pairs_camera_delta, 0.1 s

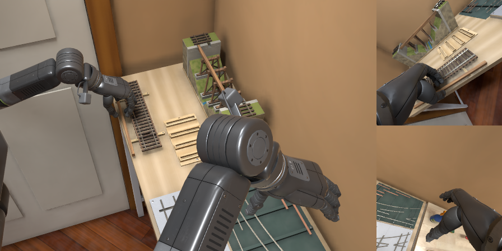R 158 125 686, 1 65 76, 99 -12 9, 96, tips 15 -12 123, 21 106 124, 4 106 125, -13 107 122, -28 104 102. L -195 -37 1251, 1 65 76, -96 23 -18, 17, tips 15 -31 124, 23 -63 125, 6 -63 125, -9 -40 66, -21 -39 59. Base. Camera 964, -1 -65 -76

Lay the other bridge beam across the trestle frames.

R: rotation rx=+0.0 ry=-0.1 rz=+0.1 thumb thumb_x=+0 thumb_y=+0 thumb_z=+0 | L: position x=-1 y=+8 z=+10 rotation rx=+0.0 ry=-0.3 rz=-0.4 grip=+1 thumb thumb_x=+0 thumb_y=+0 thumb_z=+0 index index_x=+0 index_y=+0 index_z=+0 middle middle_x=+0 middle_y=+0 middle_z=+0 ring ring_x=+0 ring_y=+0 ring_z=+0 little little_x=+0 little_y=+0 little_z=+0 | base forward=+0 left=+0 turn_left=+0.0
